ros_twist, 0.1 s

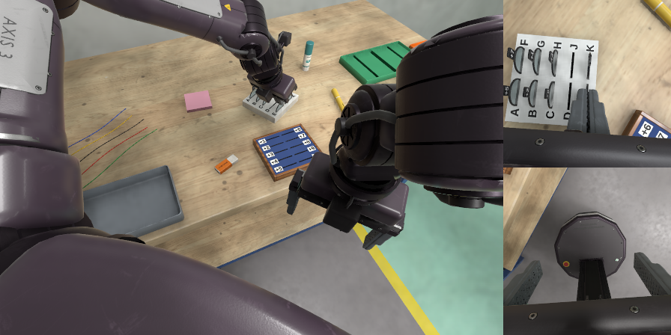R 308 0 165, 0 0 -100, 0 -100 0, 110. L 649 224 60, 49 -9 -87, -18 -98 0, 1. Camera 119 35 528, 51 27 -82, 46 -89 0

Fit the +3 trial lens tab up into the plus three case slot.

right_twist: {linear: {x: 0.000, y: 0.000, z: 0.000}, angular: {x: 0.00, y: 0.00, z: 0.00}}
right_gripper: {position: 0.110}
left_twist: {linear: {x: 0.000, y: 0.000, z: 0.030}, angular: {x: 0.00, y: 0.00, z: 0.00}}
left_gripper: {position: 0.000}
